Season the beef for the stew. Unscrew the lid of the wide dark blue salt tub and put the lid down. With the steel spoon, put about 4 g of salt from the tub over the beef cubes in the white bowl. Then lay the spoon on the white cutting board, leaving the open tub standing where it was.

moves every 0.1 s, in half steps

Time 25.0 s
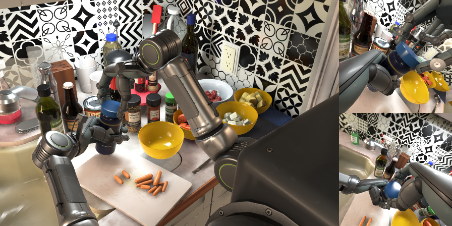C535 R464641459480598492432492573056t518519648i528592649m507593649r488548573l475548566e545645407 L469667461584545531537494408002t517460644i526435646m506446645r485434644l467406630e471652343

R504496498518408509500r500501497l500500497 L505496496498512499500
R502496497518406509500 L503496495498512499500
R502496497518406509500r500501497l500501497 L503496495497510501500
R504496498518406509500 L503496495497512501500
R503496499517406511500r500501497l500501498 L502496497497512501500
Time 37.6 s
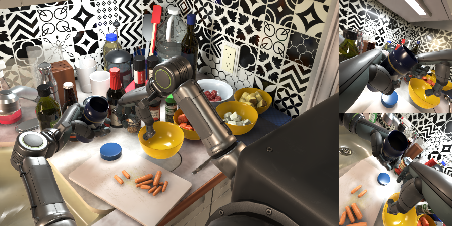C535 R479663459500600498420501560036t518518639i519590633m507552588r488548578l475546571e555655403 L458658461577550540527531409003t517461645i526435646m506446645r485435643l467407630e462649341

R570490487499508497500t501508487i501491494 L553472533535514524500
R570492487501506498500t501509492i501490499 L553470533535514524500
R571492485500506500500t501509497i501495500 L555470532536514525500
R569492484t501509499i501495500 L555470532535514524500
R569492484502504501500i500497500 L555470532535514524500
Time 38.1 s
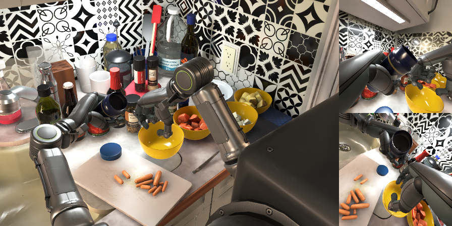C535 R492662457500600499422501563017t520531628i521579630m507552588r488548578l475546571e562660400 L467653468572552545512555417003t517461645i526435646m506446645r485435643l467407630e466647347

R567492483503504499500t500501500i500497500 L555470532534514521500
R568494481503504499500t500501500 L554472531534514521500
R568494481503504499500t500502500 L554470531532514520500
R569496480504502500500t500500499i500498499 L554470531531514522500
R568496481t501503499i501495498m500500498r500500498l500500499 L552472530529512521500
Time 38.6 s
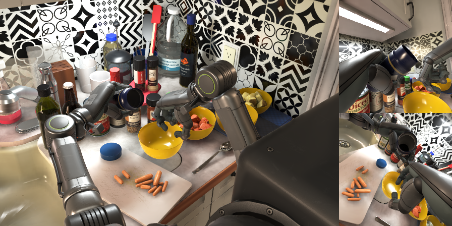C535 R505661454500600502424499565014t520533628i521577630m507552588r488548578l475546571e569664397 L477648475569552550496572431003t517461645i526435646m506446645r485435643l467407630e470642354

R568498479503502502500t501500500i500499500m500500501r499500500l500501500 L552472530529512521500
R568500479503502502500t500502499i500498499m501500500r500500499l500500499 L555474529529512521500
R565506479503504502500t500500501i500502501m500500502r500500501l500500501 L554474531531512522500
R565512479i500501500 L554474531531512522500
R558522482500506500500t500500501 L554474531531512522500
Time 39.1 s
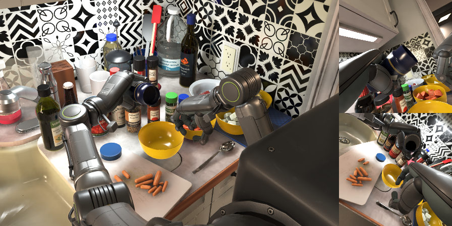C535 R516662451498600504425496566012t521535628i521577629m507551588r488548578l475546571e579669393 L486644481567551555482582446003t517461645i526435646m506446645r485435643l467407630e472635362

R553530483498508499500 L552474530529512521500
R541540488497510498500 L550476529527512521500
R530548493495512497500 L547478527526510519500
R519554496494512499500 L540480523523508517500
R511558497494510499500 L530484516518506513500
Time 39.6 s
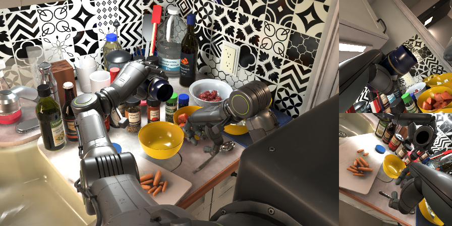C535 R525671449500600501430499571012t521535628i521577629m507551589r488548578l475546571e587673387 L496640489564548559466587465003t517461645i526435646m506446645r485435643l467407630e474624371

R504554498 L519488507
R501548498
R499538497
R499530497
hold
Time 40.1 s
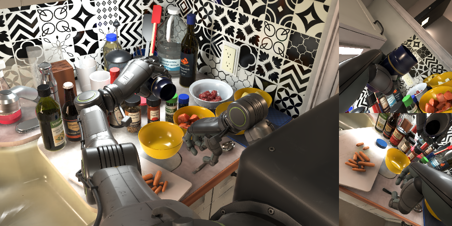C535 R525679449500600500431500572012t521535628i521577629m507551589r488548578l475546571e590674382 L498639490564548560464588468003t517461645i526435646m506446645r485435643l467407630e475620374

R501508498
hold
hold
hold
R500498496
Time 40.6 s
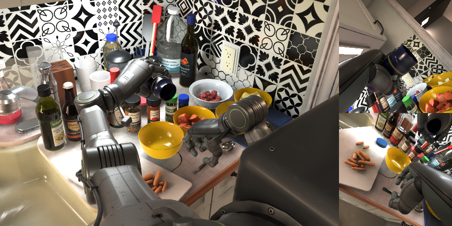C535 R525680449500600500431500572012t521535628i521577629m507551589r488548578l475546571e591675381 L498639490564548560464588468003t517461645i526435646m506446645r485435643l467407630e475620374

hold
L500496493
L499494490
R499498497
L499494490
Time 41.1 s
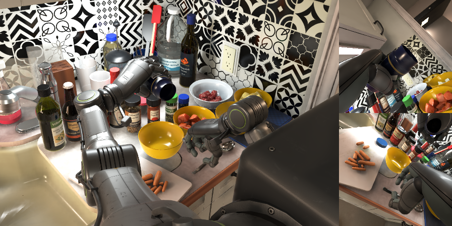C535 R525680449500600500431500572012t521535628i521577629m507551589r488548578l475546571e590675380 L498639490564548560463587468003t517461645i526435646m506446645r485435643l467407630e475621373

hold
hold
hold
R501504498
R502510497
R504520498501498498500
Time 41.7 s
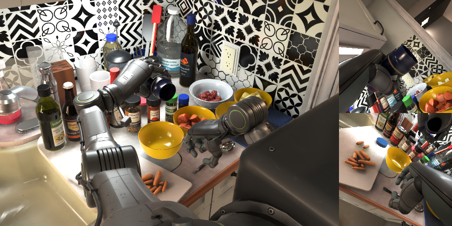C535 R525681449500600500431500572012t521535628i521577629m507551589r488548578l475546571e591675380 L498639489564548560464587468003t517461645i526435646m506446645r485435643l467407630e475621373

R505526496
R505532496501496498500
R504532498
R504530498
R501526498
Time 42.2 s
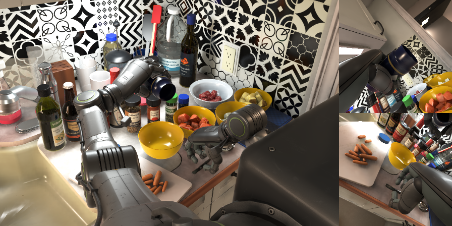C535 R526687449501600500430500571012t521535628i521577629m507551589r488548578l475546571e593675378 L498639489564548560464587468003t517461645i526435646m506446645r485435643l467407630e475621373

R502520497
R499512497
R499506497
hold
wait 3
Rt500504500i500497501
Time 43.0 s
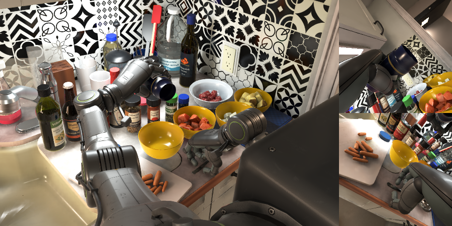C535 R526690449500600500430500571012t521535628i521577629m507551589r488548578l475546571e594676376 L498639489564548560464588468003t517461645i526435646m506446645r485435643l467407630e475621373

Rt500505500i500496501
Ri500496501
Ri500495500
Rt500501500i500495500
Rt500501500i501495500
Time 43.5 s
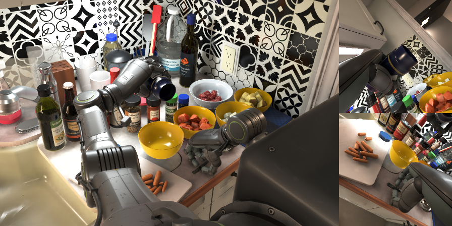C535 R526690449500600500430500571004t521540628i521571629m507551589r488548578l475546571e594676376 L498639489564548560464588468003t517461645i526435646m506446645r485435643l467407630e475621373

Rt500503500i501495501
Rt500503500i501496501
Rt500504500i500496501
Rt500500499i499500500
Rt500503498i500497498m500500499r500500499l500500499
Rm500500497r500500497l500500497
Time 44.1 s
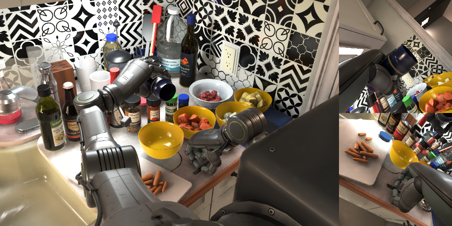C535 R526690449500600500430500571000t521542628i522566630m507551588r488548578l475546571e594676376 L498639489564548560464588468003t517461645i526435646m506446645r485435643l467407630e475621373

Rt501504498i501496498m500500496r500500496l501500497
Rm500500496l501501497
Rm500500497r500501497l501501498
Rt500503499m500501497l500501498
hold
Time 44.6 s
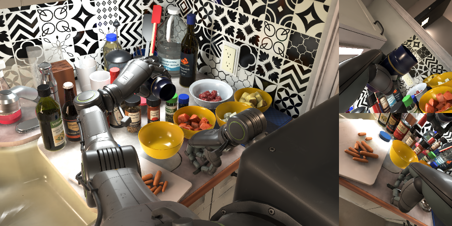C535 R526690449500600500430500571000t521542628i522566629m507552582r488548573l475548566e594676376 L498639489564548560464588468003t517461645i526435646m506446645r485435643l467407630e475621373

hold
R499496497
R499492497
R499484497
R499476497
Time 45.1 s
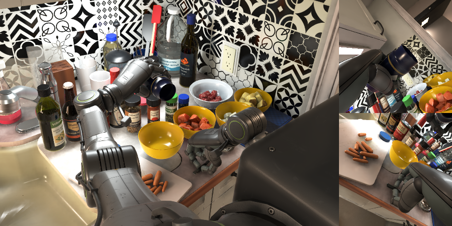C535 R526689449501600500430500571000t521542628i522566629m507553582r488549573l475548566e594676376 L498639489564548560464587468003t517461645i526435646m506446645r485435643l467407630e475621373

R499464497
R499452497
R500440496500498500500
R501432491500496500500
R502428482501488503500
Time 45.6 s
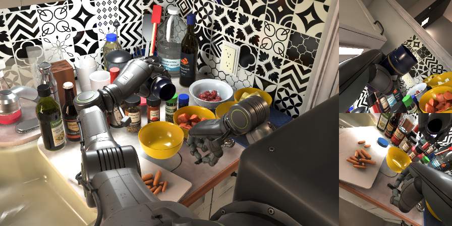C535 R526679449500600500429500570000t521542628i523565629m507552582r488549573l475548566e592675381 L498639489564548560464588468003t517461645i526435646m506446645r485435643l467407630e475621373

R500428469502480504500
R501434456504468505500
R502440444505458508500
R502444440505448508500
R504446441504442509500
